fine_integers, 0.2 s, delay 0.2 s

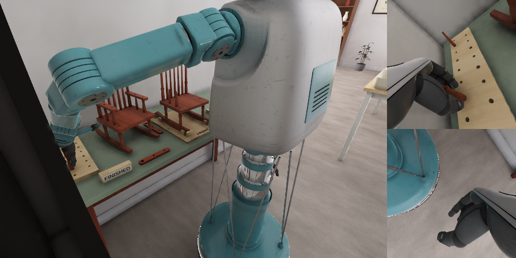R 36 -299 458, -66 -6 -75, 74 7 -67, 24, tips 15 19 124, 16 74 126, 6 43 74. L 453 561 779, 0 0 -100, -97 -26 0, 27, tips 15 -26 124, 24 -68 126, 6 -68 126. Base. Camera -308 646 1260, 63 -60 -49, -69 -73 0
3568,-29891,45779,-17261,-18855,7193,2438,1520,1941,12418,1555,7410,12568,629,4347,7446,45301,56103,77947,-24931,19094,-35,2674,1506,-2588,12449,2388,-6767,12566,612,-6757,12556,0,0,0

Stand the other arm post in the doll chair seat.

3565,-29881,45774,-17261,-18856,7193,2454,1505,1897,12497,1551,7427,12570,626,4350,7498,45264,56110,77116,-24932,19063,-27,2522,1514,-2787,12448,2387,-6570,12566,611,-6610,12554,13,-5,-1
